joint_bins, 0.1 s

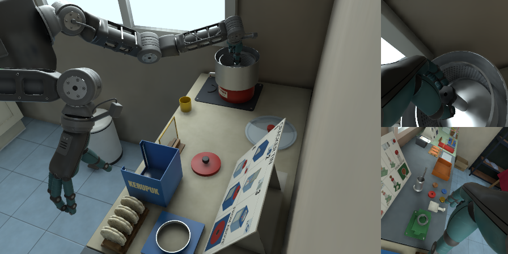R joints 109 -9 -113 52 -88 97 -54, 629 29 395, 5 11 -99, 35 -93 -8, 96, tips 15 -12 123, 21 106 124, 4 106 125, -13 107 122. L joints 5 49 47 62 -10 -96 78, 208 879 199, 1 1 -100, 74 -67 0, 43, tips 15 -18 124, 23 -76 125, 6 -76 125, -10 -41 65. Torso joints 425. Camera 1111 -12 920, -62 41 -67, 60 79 -7

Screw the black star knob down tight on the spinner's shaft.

128 128 128 128 128 128 128 255 128 128 128 128 128 128 128 128 128 128 128 128 148 134 118 104 121 123 148 115 128 128 128 128 128 128 128 128 128 128 129 129 128
